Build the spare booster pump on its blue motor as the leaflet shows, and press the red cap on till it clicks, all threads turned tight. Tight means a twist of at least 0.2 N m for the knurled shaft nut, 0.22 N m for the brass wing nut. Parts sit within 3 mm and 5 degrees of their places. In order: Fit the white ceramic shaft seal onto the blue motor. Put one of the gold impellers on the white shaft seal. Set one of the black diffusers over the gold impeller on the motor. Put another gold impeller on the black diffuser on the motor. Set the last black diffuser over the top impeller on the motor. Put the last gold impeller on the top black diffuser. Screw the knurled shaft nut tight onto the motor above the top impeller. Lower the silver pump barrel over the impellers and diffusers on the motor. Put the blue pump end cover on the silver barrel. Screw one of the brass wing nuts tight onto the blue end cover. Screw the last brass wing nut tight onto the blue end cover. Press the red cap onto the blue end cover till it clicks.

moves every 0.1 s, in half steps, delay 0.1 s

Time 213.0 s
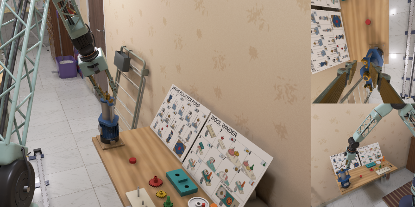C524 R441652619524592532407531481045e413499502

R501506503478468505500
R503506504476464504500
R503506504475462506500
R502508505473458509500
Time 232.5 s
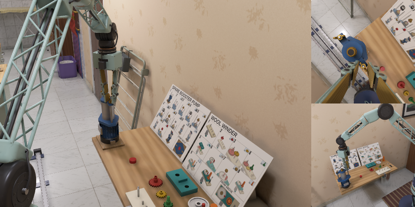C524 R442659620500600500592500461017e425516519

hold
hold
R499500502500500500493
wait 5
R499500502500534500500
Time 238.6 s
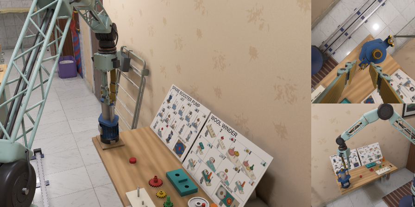C524 R442659620500600500533500594045e425516519

R500500500500420500500
R500500500500420500500
R500500500500418500500
R500500500500418500500
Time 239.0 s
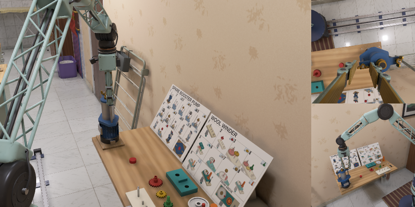C524 R442659620500600500472500596045e425516519

R500500500500418500500
R500500500500418500500
R500500500500418500500
R500500500500418500500
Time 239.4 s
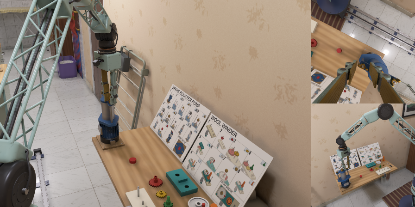C524 R442659620500600500422500562045e425516519

R500500500500418500500
R500500500500418500500
R500500500500418500500
R500500500500418500500
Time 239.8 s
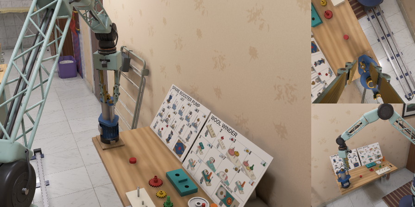C524 R442659620500600500400500505045e425516519

R500500500500418500500
R500500500500420500500
R500500500500420500500
R500500500500418500500
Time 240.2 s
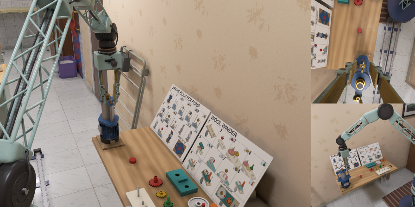C524 R442659620500600500416500446045e425516519

R500500500500418500500
R500500500500418500500
R500500500500418500500
R500500500500418500500
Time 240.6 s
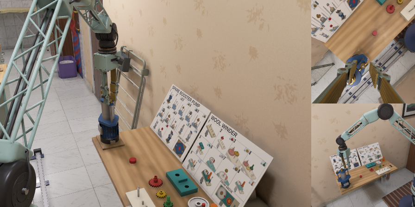C524 R442659620500600500470500405045e425516519

R500500500500418500500
R500500500500418500500
R500500500500418500500
R500500500500418500500
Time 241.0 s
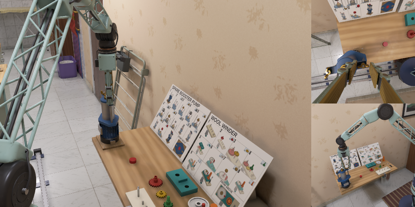C524 R442659620500600500531500405045e425516519

R500500500500418500500
R500500500500418500500
R500500500500420500500
R500500500500420500500
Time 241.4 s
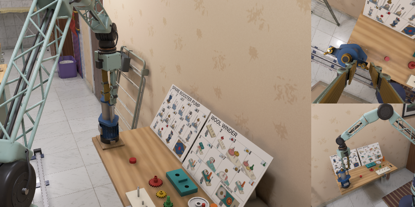C524 R442659620500600500576500435045e425516519

R500500500500434500500
R500500500500466500500
hold
hold
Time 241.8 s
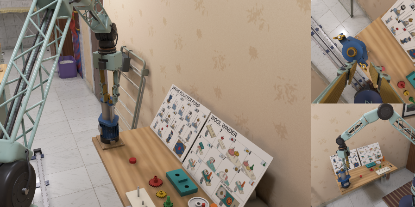C524 R442659621500600500592500461045e425516519

R500500500500500500466
R500500500500500500500
hold
hold
hold
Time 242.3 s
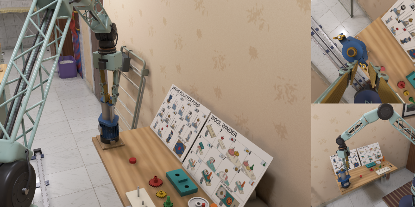C524 R442659620500600500592500461019e425516519

hold
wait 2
R497500501500500500492
hold
hold
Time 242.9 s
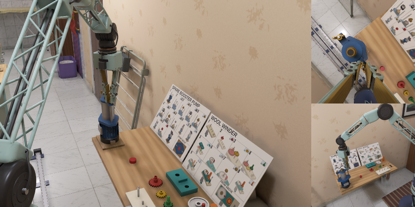C524 R442659620500600500592500461017e425517519

hold
hold
R497500501500534500500
R497500501500570500500
R497500501500584500500
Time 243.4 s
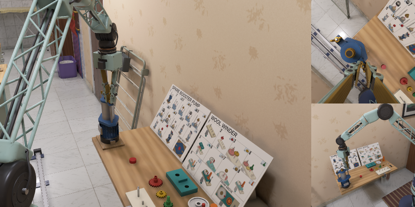C524 R442659620500600499574499433017e425517519

R497500501500582500500
R497500501500582500500
R498500499500584500500
R498500499500584500500
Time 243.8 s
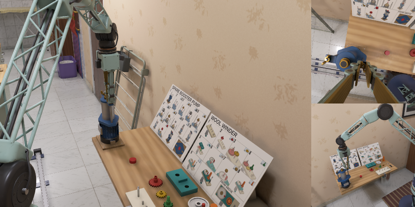C524 R442659620500600499529499404017e425517519

R498500499500584500500
R498500499500584500500
R498500499500584500500
R498500499501582498500
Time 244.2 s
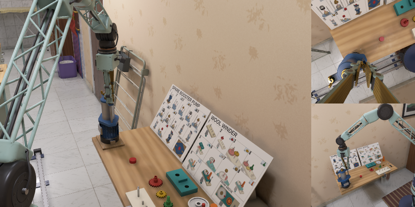C524 R442659620500600500468500405017e425517519

R498500499501582498500
R498500499500584500500
R498500499499584502500
R498500499500584500500
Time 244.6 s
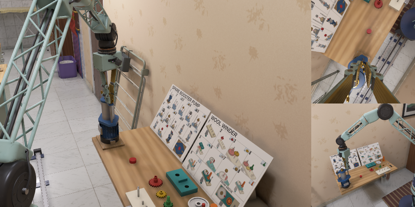C524 R442659621500600500419500441017e425517519

R498500499500584500500
R498500499500582500500
R498500499500582500500
R498500499502584501500
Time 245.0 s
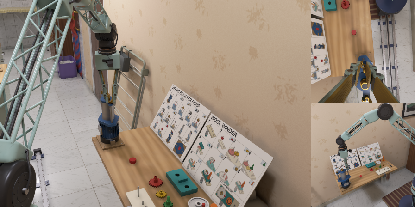C524 R442659621501600500400501507017e425517519

R498500499502584501500
R498500499500582500500
R498500499499582502500
R498500499499582502500
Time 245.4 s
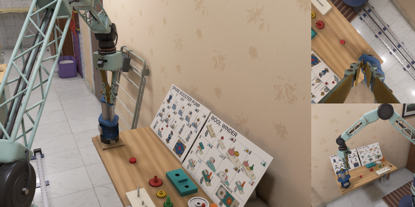C524 R442659621501600500418501558017e425516519

R498500499500584500500
R498500499500584500500
R498500499500582500500
R498500499499582502500
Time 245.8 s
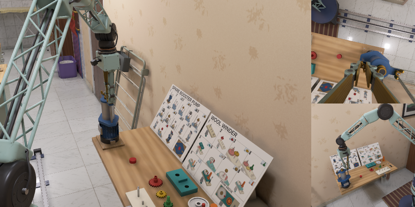C524 R442659620501600500467501594017e425517519

R498500499502584501500
R498500499502584501500
R496500500500582500500
R497500501499582502500
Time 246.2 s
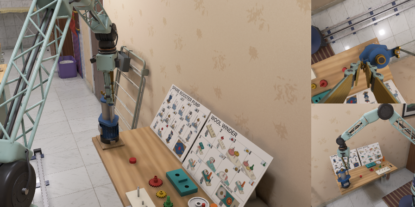C524 R442659620501600500535500594017e425516519

R497500501500582500500
R497500501502582501500
R497500501502582501500
R497500501502584501500
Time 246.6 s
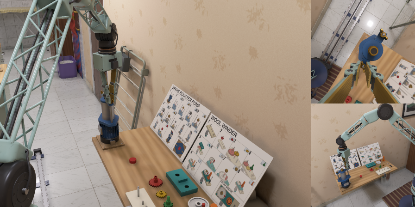C524 R442659620500600500578500562017e425516519

R497500501500584500500
R497500501500582500500
R497500501500572500528
R497500501502542501500
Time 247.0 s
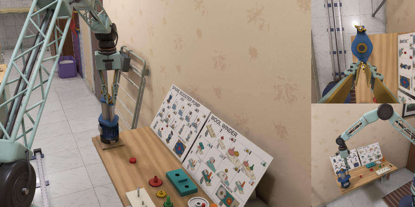C524 R442659620500600499600500507017e425517519

hold
hold
hold
hold
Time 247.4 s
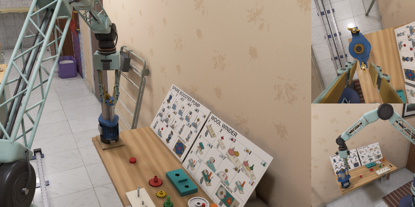C524 R442659620500600500600500502045e425516519

R500500500500490500500
R500500500500460500500
R500500500500432500500
R500500500500420500500
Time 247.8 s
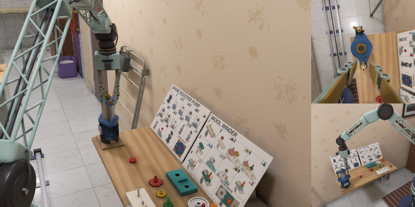C524 R442659620500600500596500529045e425516519

R500500500500418500500
R500500500500418500500
R500500500500418500500
R500500500500418500500
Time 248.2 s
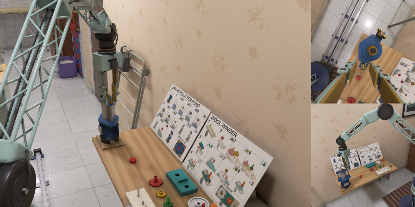C524 R442659620500600500555500584045e425516519

R500500500500420500500
R500500500500420500500
R500500500498418499500
R500500500498418499500
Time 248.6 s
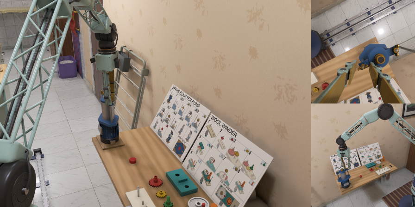C524 R442659620500600500497500600045e425516519

R500500500500420500500
R501500498500420500500
R500500500500420500500
R500500500500418500500
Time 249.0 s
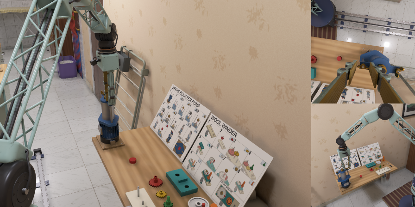C524 R442659620500600500446500584045e425516519

R502500501500418500500
R500498500500420500500
R500500500500426500500
R500500500500452500500
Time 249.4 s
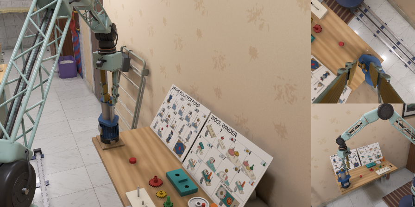C524 R442659620500600500408500540045e425516519

hold
hold
R500500500500502500466
hold
hold
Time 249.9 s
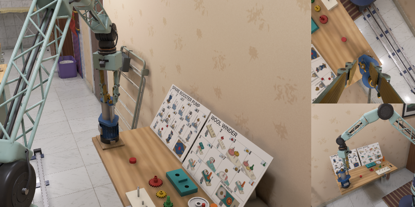C524 R442659620500600500405500533045e425516519

hold
hold
hold
hold
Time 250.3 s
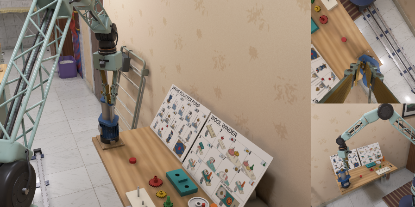C524 R442659620500600500406500533017e425516519

hold
R497500501500500500493
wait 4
R497500501500534500500
R497500501500568500500
R497500501500582500500
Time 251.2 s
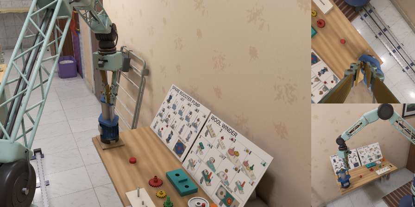C524 R442659620501600500421501561017e425516519

R498500499500582500500
R498500499500582500500
R498500499500582500500
R497500501499582502500
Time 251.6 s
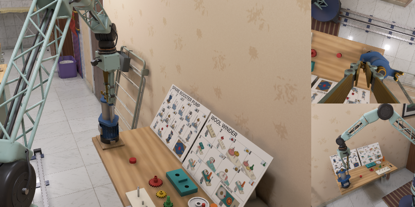C524 R442659620501600500463501593017e425516519

R498500499501584503500
R498500499502582501500
R498500499500582500500
R497500501500582500500
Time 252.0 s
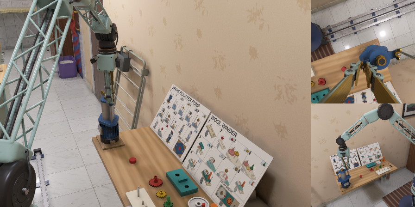C524 R442659620500600500523500597017e425516519

R498500499500584500500
R498500499500584500500
R498500499500582500500
R498500499500582500500
